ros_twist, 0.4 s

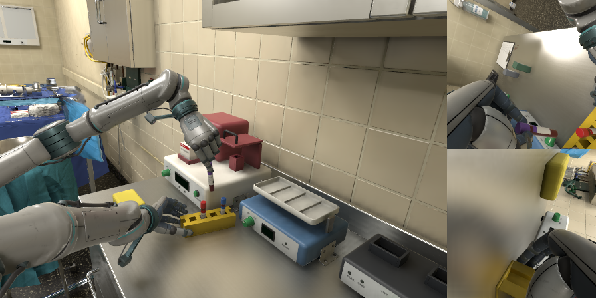R 576 260 23, 85 15 -50, -21 98 -7, 51, tips 15 12 122, 21 79 123, 4 78 123, -13 76 119, -28 73 108. L 640 255 198, 43 6 -90, -11 99 2, 0, tips 15 -39 121, 16 -62 122, 7 -32 72, -8 -28 64, -17 -31 56. Camera 507 -376 479, 25 91 -34, 97 -25 4

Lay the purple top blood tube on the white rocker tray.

right_twist: {linear: {x: -0.032, y: -0.006, z: 0.041}, angular: {x: 0.00, y: 0.00, z: 0.00}}
right_gripper: {position: 0.067}
right_thumb: {thumb_x: 0.000, thumb_y: -0.005, thumb_z: -0.001}
right_index: {index_x: 0.000, index_y: 0.018, index_z: 0.000}
right_middle: {middle_x: 0.000, middle_y: 0.021, middle_z: 0.000}
right_ring: {ring_x: 0.000, ring_y: 0.023, ring_z: 0.000}
right_little: {little_x: 0.000, little_y: 0.035, little_z: -0.008}
left_twist: {linear: {x: 0.214, y: -0.037, z: 0.017}, angular: {x: 0.14, y: -0.62, z: 0.30}}
left_gripper: {position: 0.000}
left_thumb: {thumb_x: 0.000, thumb_y: 0.000, thumb_z: 0.000}
left_index: {index_x: 0.000, index_y: 0.000, index_z: 0.000}
left_middle: {middle_x: 0.000, middle_y: -0.002, middle_z: -0.006}
left_ring: {ring_x: 0.000, ring_y: -0.003, ring_z: -0.002}
left_little: {little_x: 0.000, little_y: 0.000, little_z: 0.000}
